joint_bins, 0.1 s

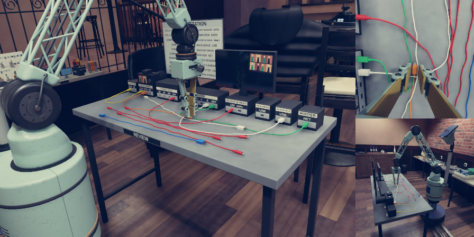R joints 8 31 122 1 27 87, 653 -83 38, 0 1 -100, -100 10 0, 21. Torso joints 17. Base. Camera -251 -874 466, 67 65 -36, 67 -74 -8

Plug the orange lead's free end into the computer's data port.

127 129 129 128 127 129 30 128 128 128 128
